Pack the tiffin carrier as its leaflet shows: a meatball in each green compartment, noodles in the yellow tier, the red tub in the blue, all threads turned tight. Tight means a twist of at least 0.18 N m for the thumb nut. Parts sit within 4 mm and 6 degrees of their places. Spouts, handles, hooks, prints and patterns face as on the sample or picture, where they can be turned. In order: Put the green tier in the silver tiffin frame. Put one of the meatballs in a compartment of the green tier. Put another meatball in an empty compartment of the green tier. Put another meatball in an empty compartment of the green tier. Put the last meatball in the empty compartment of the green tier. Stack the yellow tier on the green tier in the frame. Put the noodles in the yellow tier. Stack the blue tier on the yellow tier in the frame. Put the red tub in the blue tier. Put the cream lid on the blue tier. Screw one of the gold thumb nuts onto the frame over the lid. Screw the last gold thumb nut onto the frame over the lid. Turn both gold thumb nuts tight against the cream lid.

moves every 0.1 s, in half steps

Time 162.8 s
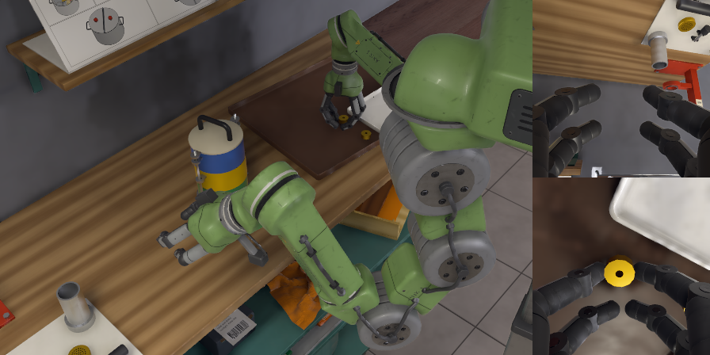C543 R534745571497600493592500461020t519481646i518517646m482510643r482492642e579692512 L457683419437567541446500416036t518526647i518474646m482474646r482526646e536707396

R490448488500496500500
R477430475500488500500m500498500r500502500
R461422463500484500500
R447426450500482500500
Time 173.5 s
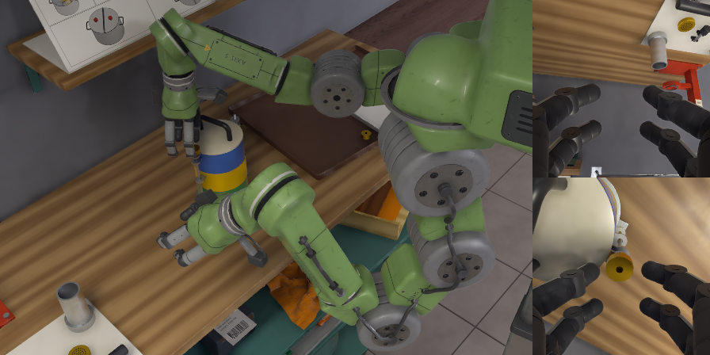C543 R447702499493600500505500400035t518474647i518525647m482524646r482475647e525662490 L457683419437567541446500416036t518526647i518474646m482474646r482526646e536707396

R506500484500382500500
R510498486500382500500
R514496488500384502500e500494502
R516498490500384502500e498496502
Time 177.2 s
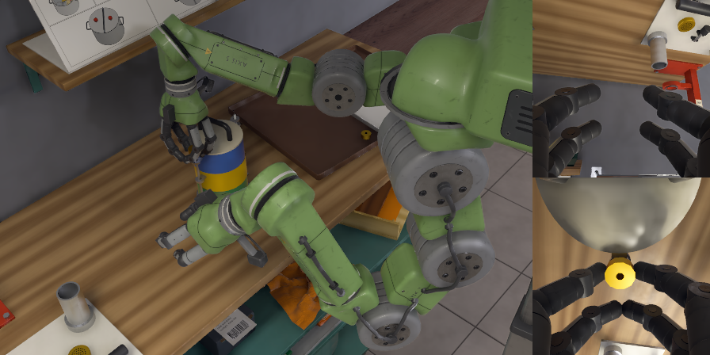C543 R448705496495600494579500438019t518482646i518517646m482507643r482493643e526662490 L457683419437567541446500416036t518526647i518474646m482474646r482526646e536707396

R494496510500616500500
R496498512500616502500
R500498514500616502500
R504498514500616500500
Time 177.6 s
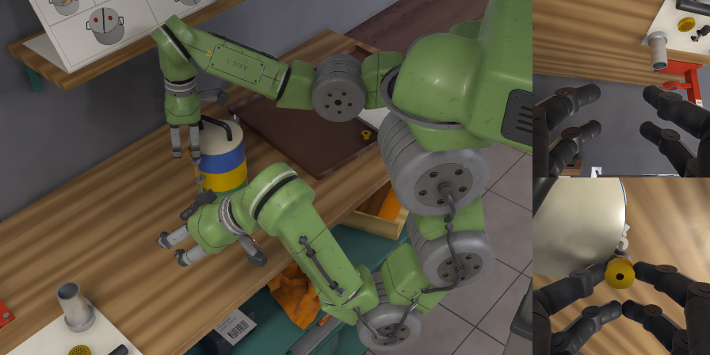C543 R447705499492600500506501400019t518482646i518517646m482507643r482493643e525665489 L457683419437567541446500416036t518526647i518474646m482474646r482526646e536707396

R506498514498616500500
R510498514498616500500
R512498512500618500500
R514498510500618500500
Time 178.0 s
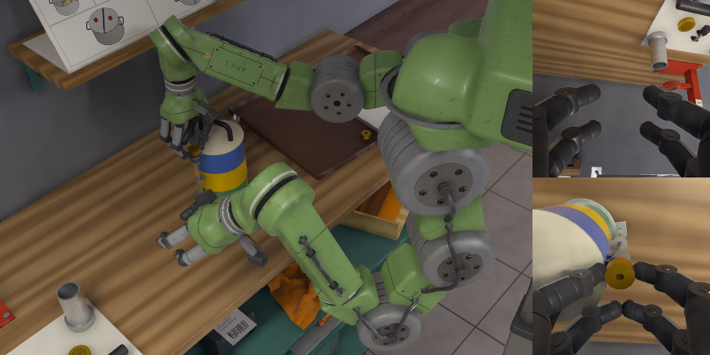C543 R448705502495600506428500430019t518482646i518517646m482507643r482493643e525665489 L457683419437567541446500416036t518526647i518474646m482474646r482526646e536707396

R518496509500616500500
R518496507500616500500
R518498503500616500500
R520498499500616500500
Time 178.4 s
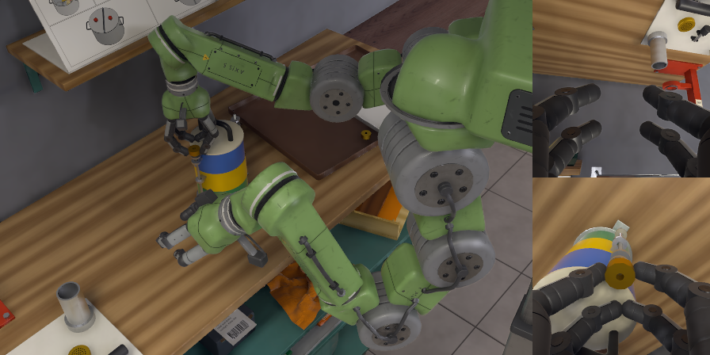C543 R451705504501600508400500508019t518482646i518517646m482507643r482493643e524665489 L457683419437567541446500416036t518526647i518474646m482474646r482526646e536707396

R520496497500616500500
R518496493500616502500
R514496492500604502500
R512498492500586500500
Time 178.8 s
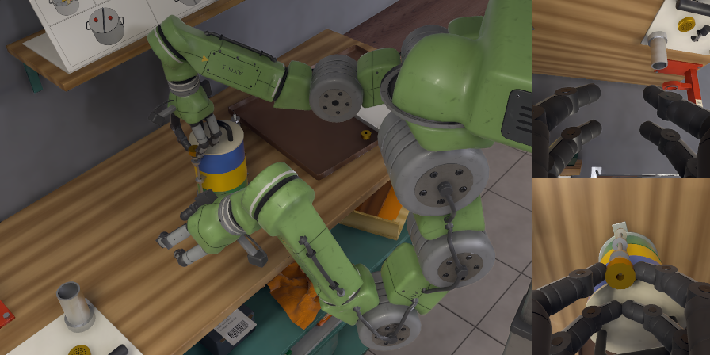C543 R454705502506600505436500577019t518482646i518517646m482507643r482493643e524665489 L457683419437567541446500416036t518526647i518474646m482474646r482526646e536707396

R510498494498560500500
R506496496500528500500
hold
hold
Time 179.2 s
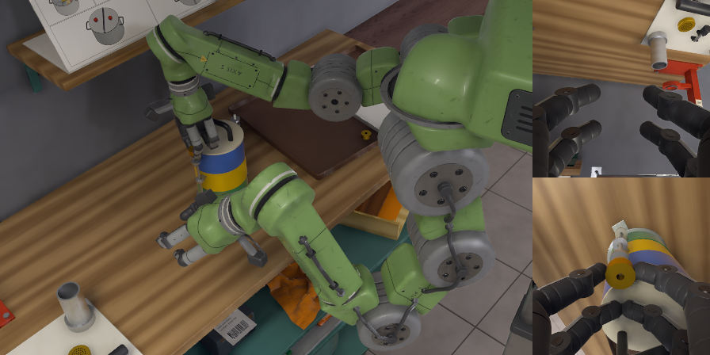C543 R455705502507600504452500588019t518482646i518518646m482507643r482493643e524664489 L457683419437567541446500416036t518526647i518474646m482474646r482526646e536707396

hold
Rt500505498i500494498m500499499r500501499
Rt500499500i500499500m500499500r500501500
Ri500501500m500501500r500499500
Rt500498500i500501500m500502500r500498500
R504498500t500498500i500502500m500503500r500497500
Rt500497500i500502499m500503500r500497500
Rt500495500i500506500m500511502r500488502
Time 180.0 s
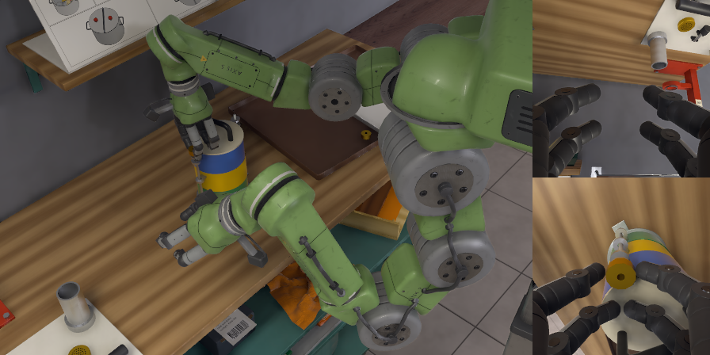C543 R454705501507600504452500588026t518479646i518521646m482510643r482491643e524664489 L457683419437567541446500416036t518526647i518474646m482474646r482526646e536707396

Ri500504500m500513503r500487503
Rm500512503r500488503
Ri500501500m500508502r500492502
R504494502500486502500i500501500
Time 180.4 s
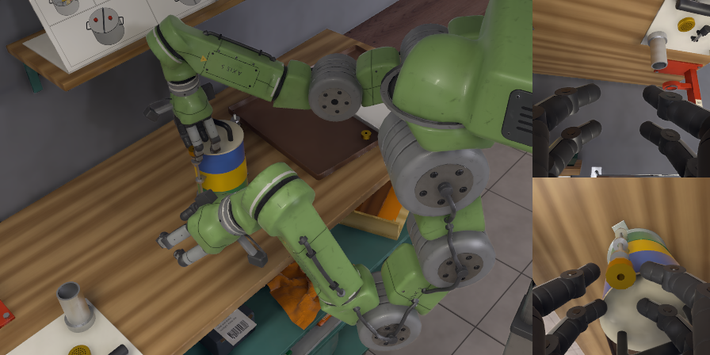C543 R454705501507600504452500588033t518475646i518524646m482522646r482478646e524664489 L457683419437567541446500416036t518526647i518474646m482474646r482526646e536707396

R502488506500460500500m500503501r500497501
R498486508500432500500
R494486508500408500500
R492490506500394500500
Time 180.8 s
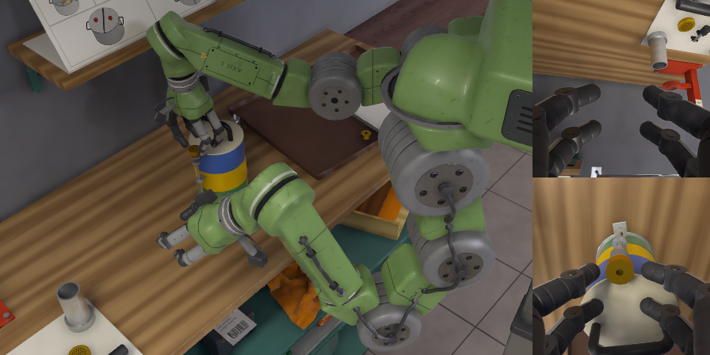C543 R453702503504600507418500557034t518475646i518525646m482525647r482475647e524663489 L457683419437567541446500416036t518526647i518474646m482474646r482526646e536707396

R492494504500390500500
R490496502500390500500
R488498500500390500500
R490498498500388500500
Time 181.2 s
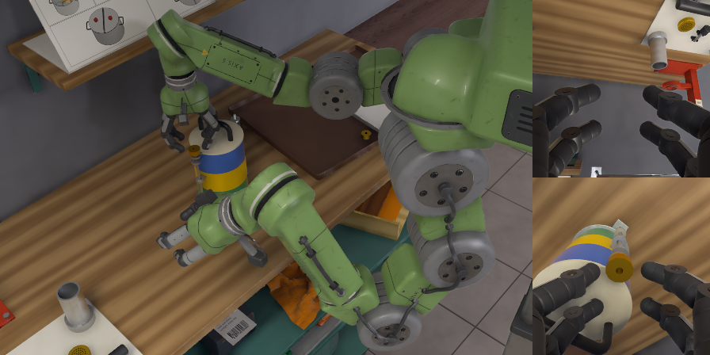C543 R450702503498600508402500480034t518475646i518525646m482525647r482475647e524663489 L457683419437567541446500416036t518526647i518474646m482474646r482526646e536707396

R490498494500388500500
R492498490500390500500
R494498488500390500500
R498498488500390500500
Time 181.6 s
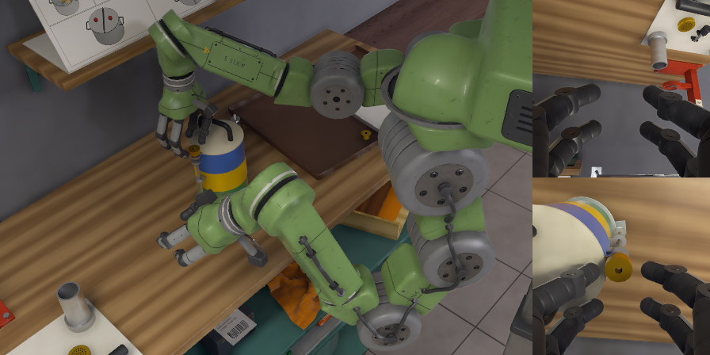C543 R447702501494600504448500415034t518475646i518525646m482525647r482475647e525663489 L457683419437567541446500416036t518526647i518474646m482474646r482526646e536707396

R500498486500390500500
R502498486500390500500
R506498486500388500500
R508498486500390500500
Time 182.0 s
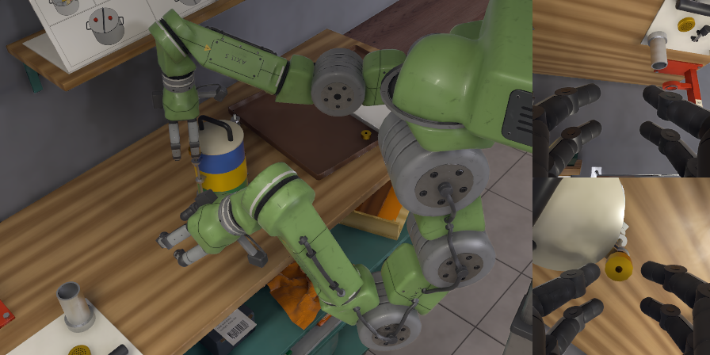C543 R447702498493600498527500404034t518475646i518525646m482525647r482475647e525661489 L457683419437567541446500416036t518526647i518474646m482474646r482526646e536707396

R510498486500390500500
R514498490500390500500
R516498492500390500500
R518498495500388500500
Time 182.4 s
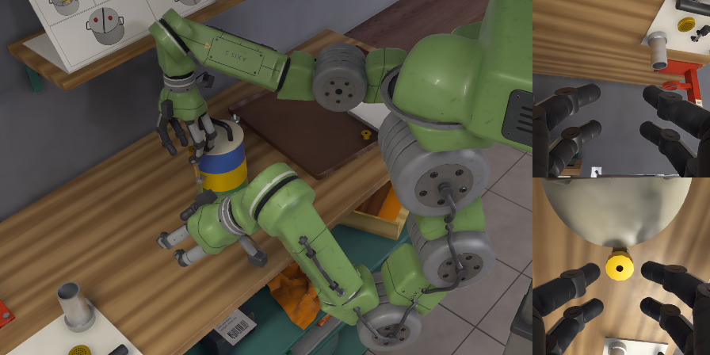C543 R449702495496600494588500453034t518475646i518525646m482525647r482475647e526658489 L457683419437567541446500416036t518526647i518474646m482474646r482526646e536707396

R518498497500388500500
R520498501500390500500
R520498505500390500500
R518498507500388500500
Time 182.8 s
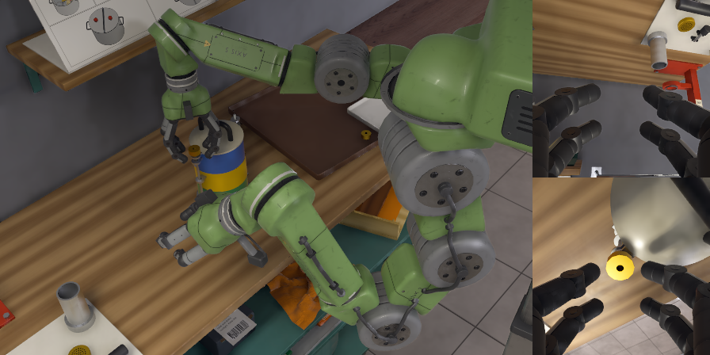C543 R453702495502600493595500532034t518475646i518525646m482525647r482475647e527654489 L457683419437567541446500416036t518526647i518474646m482474646r482526646e536707396

R516498508500388500500
R514500510500390500500
R512506512500390500500e498488500
R510510512500400500500e498500500
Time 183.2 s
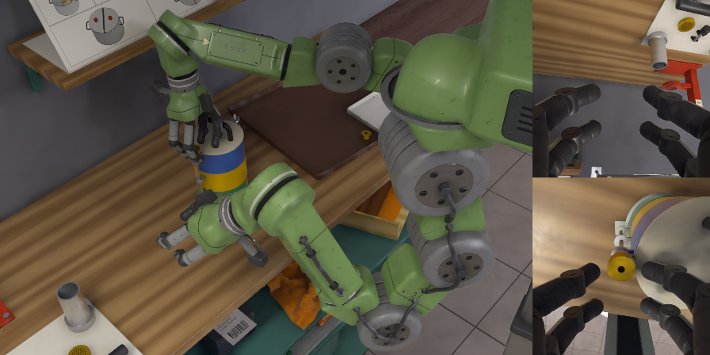C543 R455702497507600497542500591034t518475646i518525646m482525647r482475647e527649489 L457683419437567541446500416036t518526647i518474646m482474646r482526646e536707396

R506512512500416500500e498502500
R504510510500444500500e498502502
R504504504500474500500
hold
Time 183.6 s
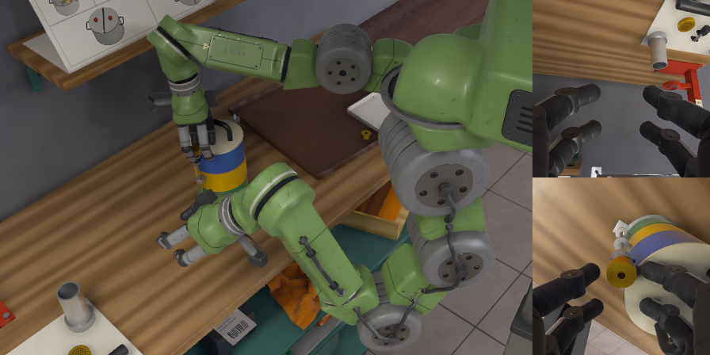C543 R455704499508600500500500600034t518475646i518525646m482524647r482475647e527649489 L457683419437567541446500416036t518526647i518474646m482474646r482526646e536707396

hold
hold
hold
hold
Rt500505500i500495500m500495500r500506500
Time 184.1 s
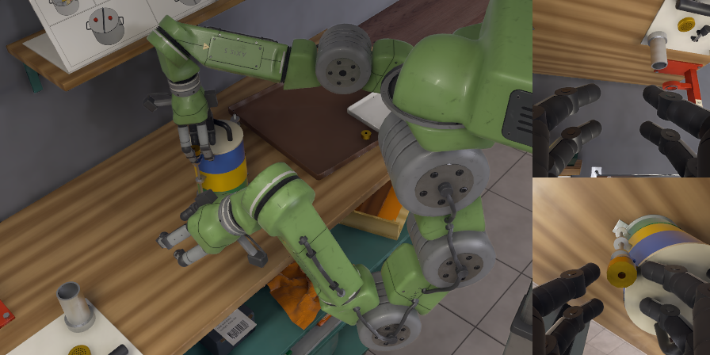C543 R455704499508600500500500600034t518475646i518525646m482524647r482475647e527649489 L457683419437567541446500416036t518526647i518474646m482474646r482526646e536707396

Rt500511500i500489500m500489500r500511500
Rt500502499i500497499m500496499r500504499
Rt500506498i500491497m500491497r500509497
Rt500507497i500487495m500488495r500512495
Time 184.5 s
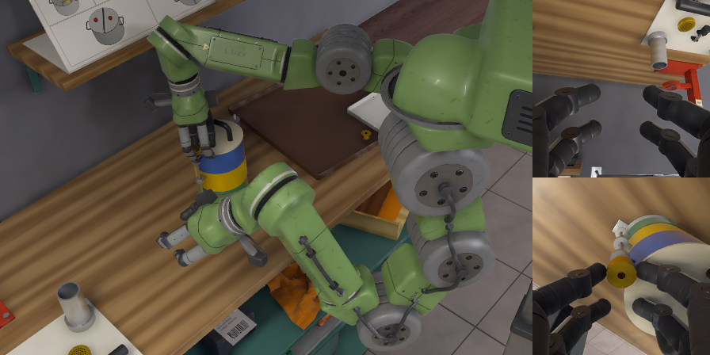C543 R455705499508600500500500600023t518481646i518520646m482517646r482483646e527649489 L457683419437567541446500416036t518526647i518474646m482474646r482526646e536707396

Rt500508498
Rt500507498i500487496
Rt500508498
R504498498500514500500
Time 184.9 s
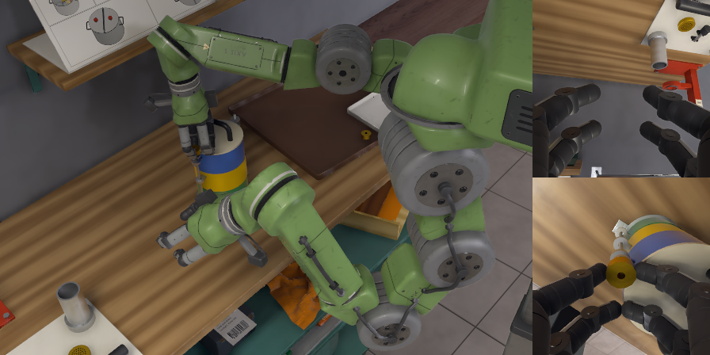C543 R455705499508600500500500600020t518482646i518518646m482507642r482493642e527649489 L457683419437567541446500416036t518526647i518474646m482474646r482526646e536707396

R502498494500540500500m500499500
R502498490500568500500
R500498488500592502500
R496498488500606502500
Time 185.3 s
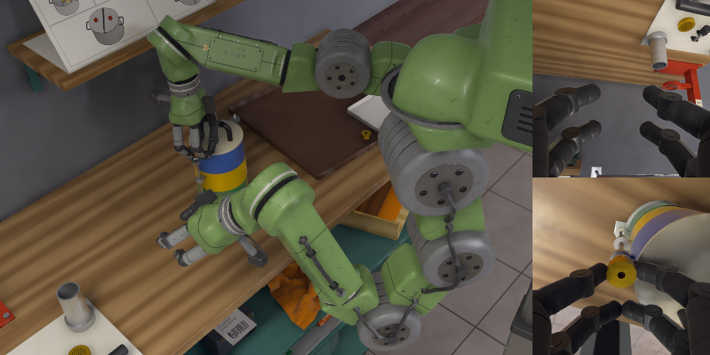C543 R455705497507600497544500590020t518483646i518518646m482507642r482493642e527653489 L457683419437567541446500416036t518526647i518474646m482474646r482526646e536707396

R494498488500610500500
R492498492498610500500
R490498494498612500500
R490498496500612500500
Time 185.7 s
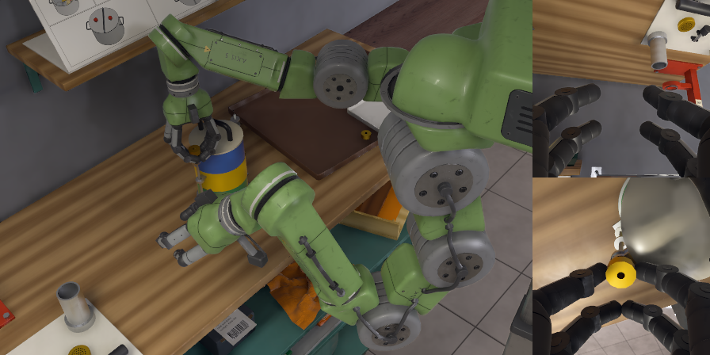C543 R452705495502600493596500530019t518482646i518518646m482507642r482493642e526658490 L457683419437567541446500416036t518526647i518474646m482474646r482526646e536707396

R488498498500610500500
R488498502500610500500
R490498506500612500500
R492498508500612500500
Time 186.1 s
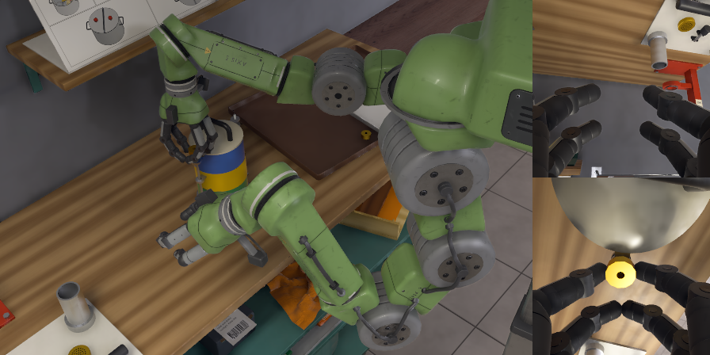C543 R449705496496600493587500451019t518482646i518518646m482507642r482493642e525662490 L457683419437567541446500416036t518526647i518474646m482474646r482526646e536707396

R494498510500610500500
R496498512500610500500
R498498514500612500500
R502498514500612500500
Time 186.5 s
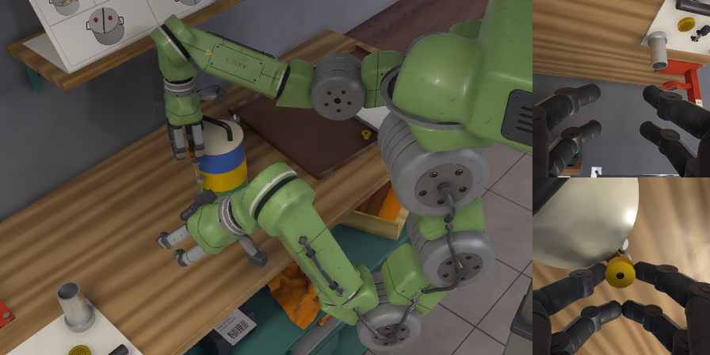C543 R447705498493600497534500406019t518482646i518518646m482507642r482493642e525664490 L457683419437567541446500416036t518526647i518474646m482474646r482526646e536707396

R504498514500610500500
R506498514500610500500
R510498514500612500500
R514498512500612500500
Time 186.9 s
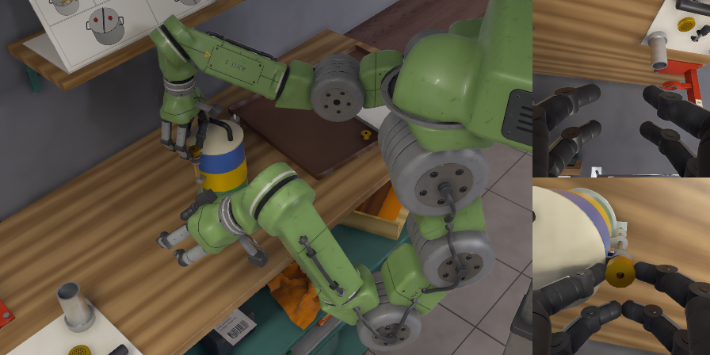C543 R447705502494600504446500416019t518482646i518518646m482507642r482493642e525665489 L457683419437567541446500416036t518526647i518474646m482474646r482526646e536707396

R516498508500610502500
R516498506500610502500
R518498505498612500500
R518496503498612500500
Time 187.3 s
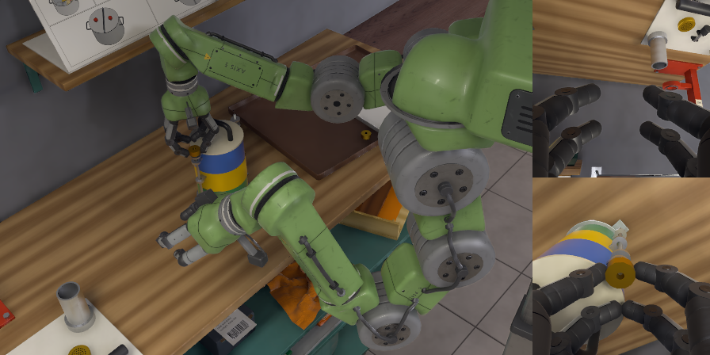C543 R450705504498600507402500482019t518482646i518518646m482507642r482493642e525665489 L457683419437567541446500416036t518526647i518474646m482474646r482526646e536707396

R518498499500610500500
R518498495500610500500
R518496493500610500500
R514496492500602500500
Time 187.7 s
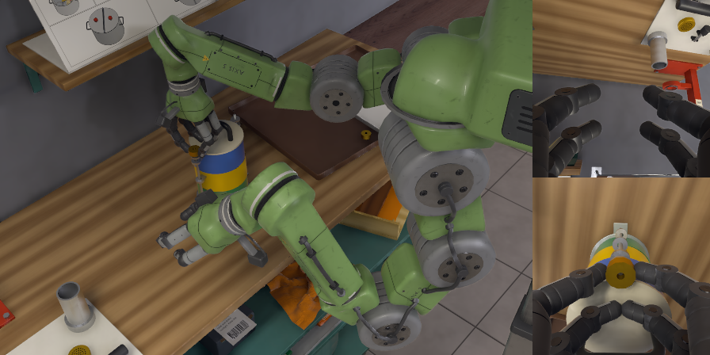C543 R453705503504600506419500559019t518482646i518518646m482507642r482493642e524665489 L457683419437567541446500416036t518526647i518474646m482474646r482526646e536707396

R512498490500584500500
R510498494500556500500
R506498496500526500500
hold
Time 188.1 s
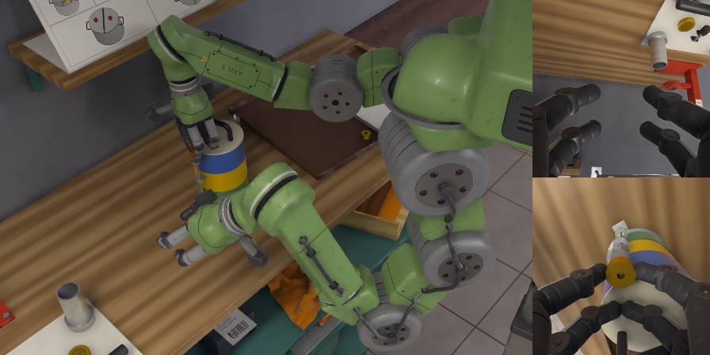C543 R455705501507600504452500588019t518482646i518518646m482507642r482493642e524665489 L457683419437567541446500416036t518526647i518474646m482474646r482526646e536707396

hold
Rt500506498i500491498r500501500
Rt500502499i500497499
Rt500499500i500501500m500501500r500499500
Rm500502500
Rt500498500i500502500m500503500r500498500
Rt500497500i500502500m500503500r500497500
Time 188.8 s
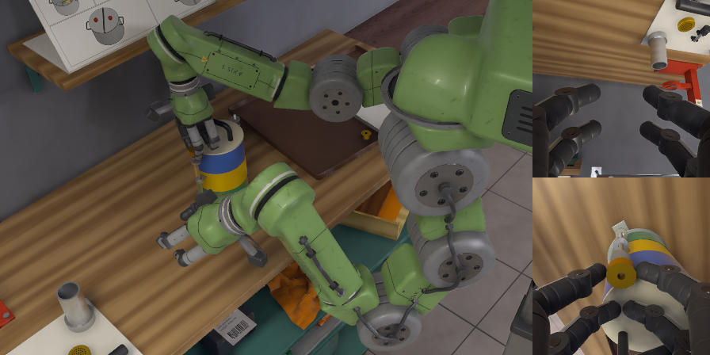C543 R455705501507600504452500588023t518481646i518520646m482509642r482492642e524665489 L457683419437567541446500416036t518526647i518474646m482474646r482526646e536707396

Rt500494500i500506500m500509501r500491501
Ri500505500m500512503r500488503
Ri500503500m500512503r500488503
Rm500509503r500491503
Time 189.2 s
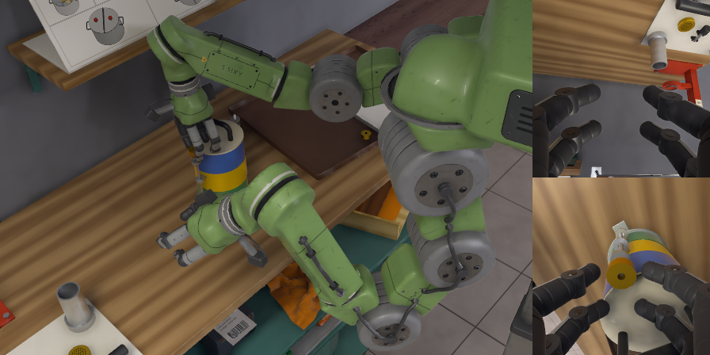C543 R455705501507600504452500588034t518475646i518525647m482520645r482480645e524665489 L457683419437567541446500416036t518526647i518474646m482474646r482526646e536707396

R504496502500496502500t501500500r500494502
R502492504500474500500m500505502
R500486506500446500500m500504501
R496484508500418500500
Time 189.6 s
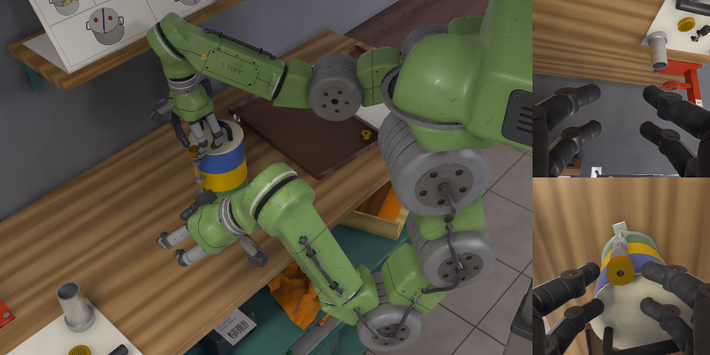C543 R454703502505600506430500571034t519475646i518525647m482525647r482476647e524664489 L457683419437567541446500416036t518526647i518474646m482474646r482526646e536707396

R494488508500398500500m500501500
R492492506500390500500m500499500
R490496504500390500500m500499500
R488498500500390500500
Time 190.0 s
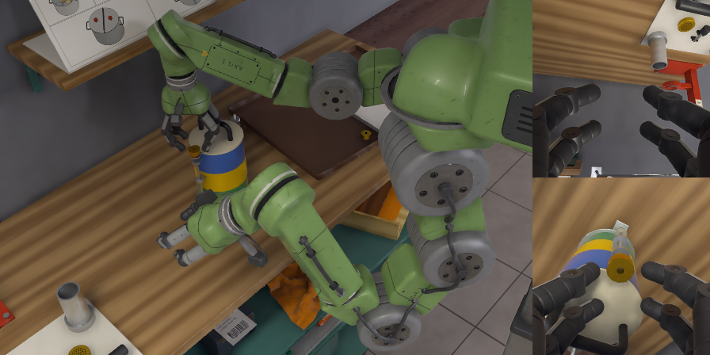C543 R451702503500600508400500500034t519475646i518525647m482525647r482475647e524663489 L457683419437567541446500416036t518526647i518474646m482474646r482526646e536707396

R488498498500390500500
R490498496500390500500
R492498494500390500500
R494498490500390502500
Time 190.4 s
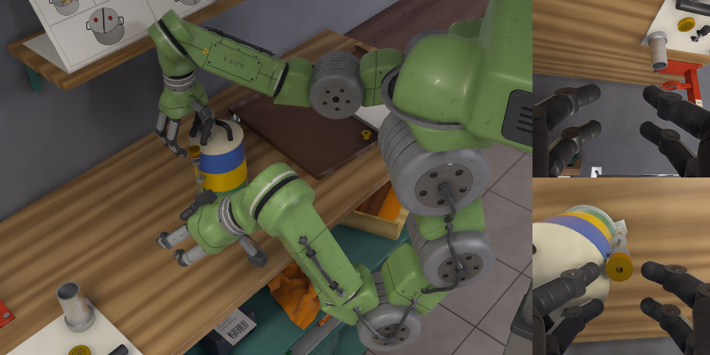C543 R448702502495600505432500427034t519475646i518525647m482525647r482475647e524663489 L457683419437567541446500416036t518526647i518474646m482474646r482526646e536707396

R496498488500390500500
R498498486500388500500
R500498484500388500500
R504500486500390500500
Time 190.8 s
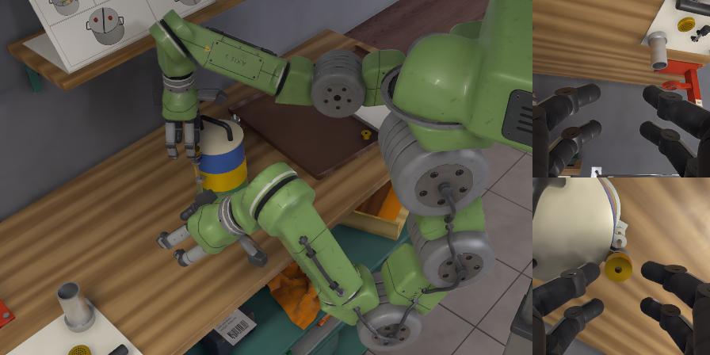C543 R447702499493600500507500400034t519475646i518525647m482525647r482475647e525662489 L457683419437567541446500416036t518526647i518474646m482474646r482526646e536707396

R506496486500390500500
R510496486500390500500
R514498488500388500500
R516500490498390500500
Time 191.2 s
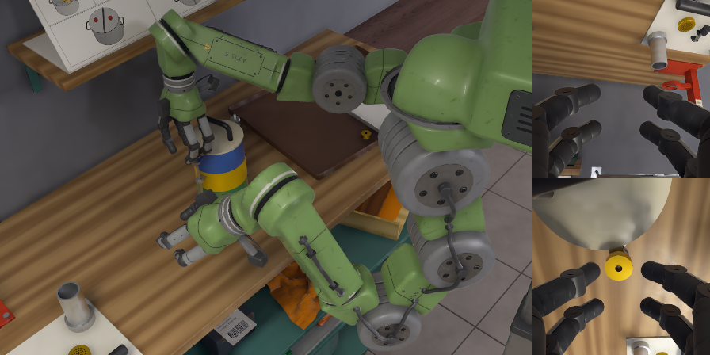C543 R448702496495600494577500436034t519475646i518525647m482525647r482475647e525660489 L457683419437567541446500416036t518526647i518474646m482474646r482526646e536707396

R516498492498390502500e500490502
R518498497500388502500e498490502
R518498501502388500500
R520500503500390500500
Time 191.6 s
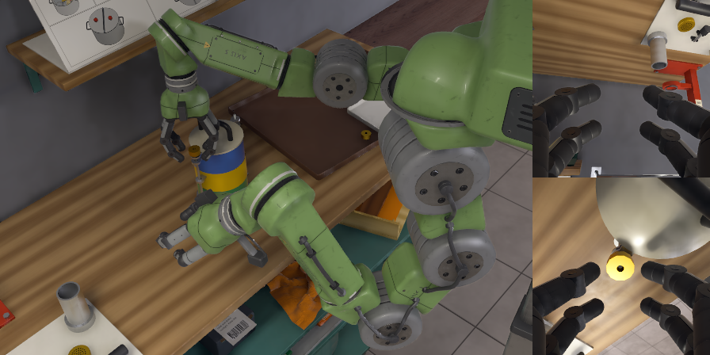C543 R452702495501600493599500512034t519475646i518525647m482525647r482475647e526657489 L457683419437567541446500416036t518526647i518474646m482474646r482526646e536707396

R518498505500390500500
R518498509500388500500
R516498510500388500500
R514502512500390500500
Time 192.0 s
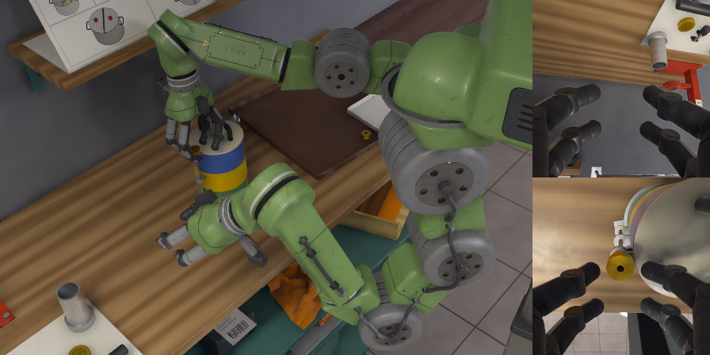C543 R455702497506600496559500581034t519475646i518525647m482525647r482475647e527651489 L457683419437567541446500416036t518526647i518474646m482474646r482526646e536707396

R510506512500392502500
R508510512500408500500e500498500
R506512510500428500500e498504500
R504508506500458500500
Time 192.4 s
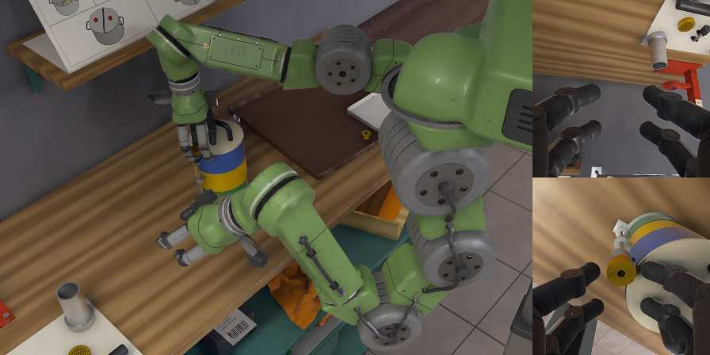C543 R455704499508600500501500600034t519475646i518525647m482525647r482475647e527650489 L457683419437567541446500416036t518526647i518474646m482474646r482526646e536707396

hold
hold
hold
Rm500501500
Rt500503500i500497500m500497500r500504500
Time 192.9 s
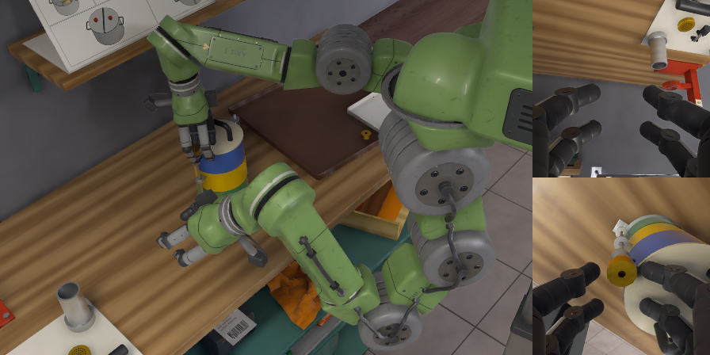C543 R455705499508600500499500600034t519475646i518525647m482524646r482475647e527649489 L457683419437567541446500416036t518526647i518474646m482474646r482526646e536707396

Rt500509500i500491500m500492500r500509500
Rt500502500i500498500m500499500r500503499
Rt500505499i500492498m500493499r500508498
Rt500507498i500488496m500488497r500512496
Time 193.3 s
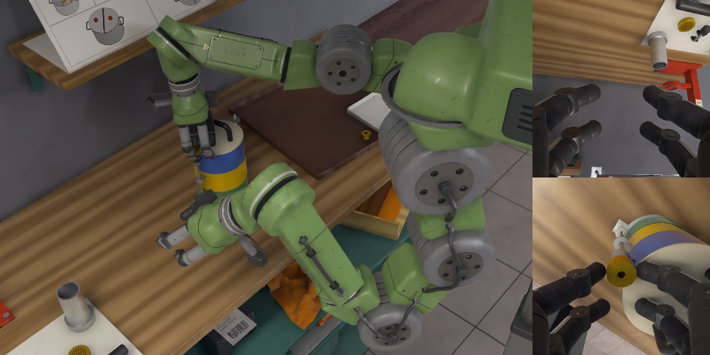C543 R455705499508600500499500600023t519481646i518520646m482519646r482483646e527649489 L457683419437567541446500416036t518526647i518474646m482474646r482526646e536707396

Rt500510497i500485496m500486496r500514496
Ri500487496
Rt500509497i500486496m500494498r500506498
R504498498500506500500
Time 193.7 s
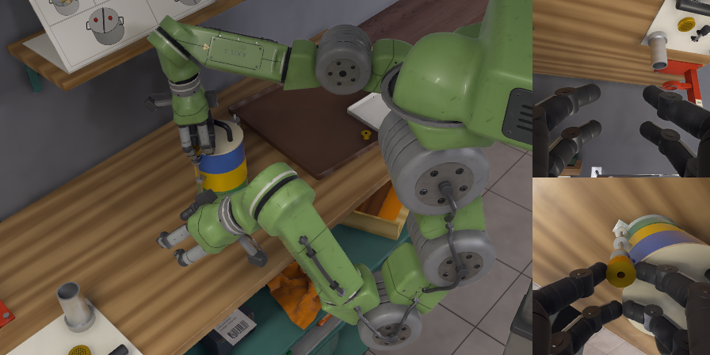C543 R455705499508600500500500600019t519483646i518518646m482508643r482494643e527650489 L457683419437567541446500416036t518526647i518474646m482474646r482526646e536707396

R502498496500530500500i500486495
R502498492500558500500t500508497
R500498488500584502500
R496498488500600502500
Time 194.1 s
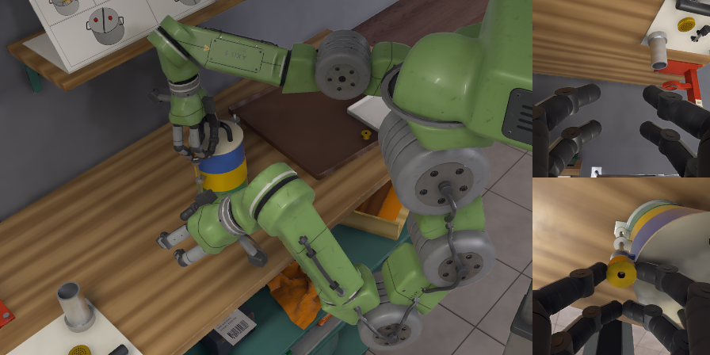C543 R455705497506600497546500589019t519483646i518518646m482507643r482494643e527652489 L457683419437567541446500416036t518526647i518474646m482474646r482526646e536707396

R494498488498608500500
R492498490498612500500
R490498492500612500500
R490498496500610500500
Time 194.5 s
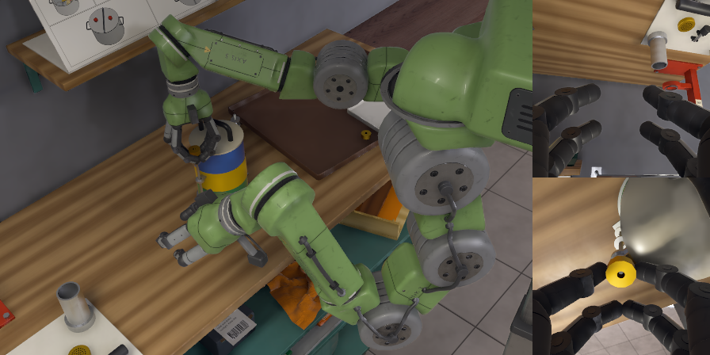C543 R452705495502600493596500528019t519482646i518518646m482507643r482494643e526658489 L457683419437567541446500416036t518526647i518474646m482474646r482526646e536707396

R490498498500610500500
R490498502500612500500
R490498504500612500500
R490498508500610500500
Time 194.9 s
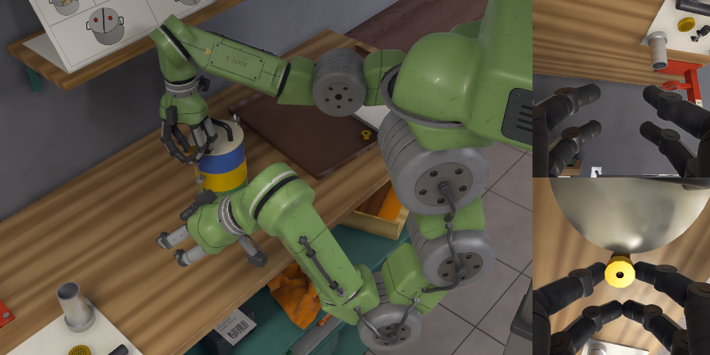C543 R449705496496600493586500449019t519482646i518517646m482507643r482494643e526662490 L457683419437567541446500416036t518526647i518474646m482474646r482526646e536707396

R492498510500610500500
R496498512500612500500
R498498514500612500500
R500498514500610500500
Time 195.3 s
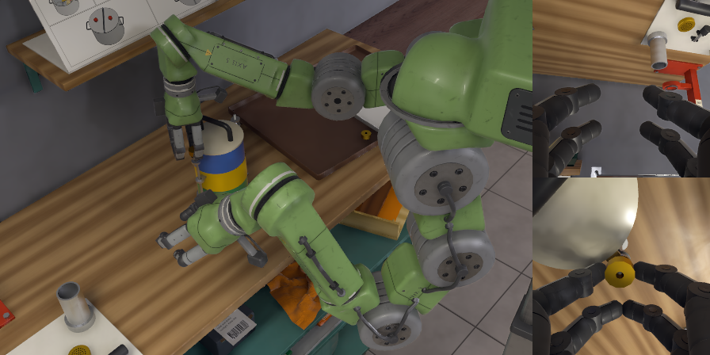C543 R447705498493600498522500403019t519482646i518517646m482507643r482494643e525664490 L457683419437567541446500416036t518526647i518474646m482474646r482526646e536707396

R504498514500612500500
R508498514500612500500
R510498514500612500500
R512498512500610500500
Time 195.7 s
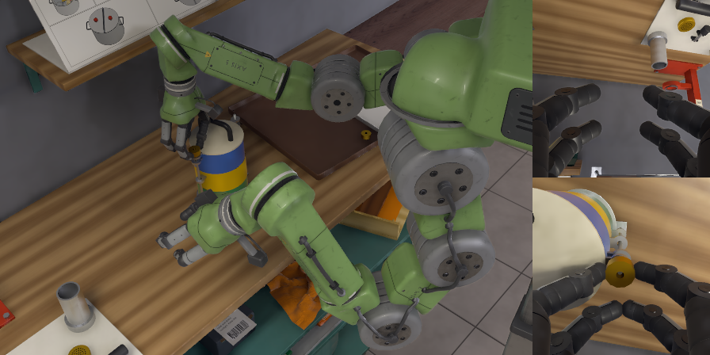C543 R447705502494600504444500417019t518482646i518517646m482507643r482494643e525665489 L457683419437567541446500416036t518526647i518474646m482474646r482526646e536707396

R516498510500610500500
R518498509498612500500
R518498505498612500500
R518496503500610500500
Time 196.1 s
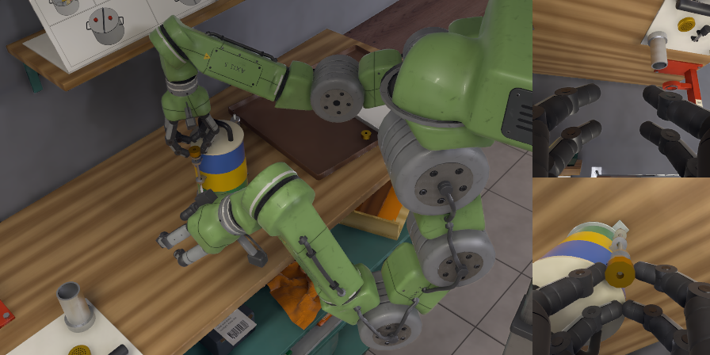C543 R450705504499600507401500484019t519482646i518517646m482507643r482494643e525665489 L457683419437567541446500416036t518526647i518474646m482474646r482526646e536707396

R518496499500610500500
R518498497500612500500
R518498495500612500500
R516496490500606500500
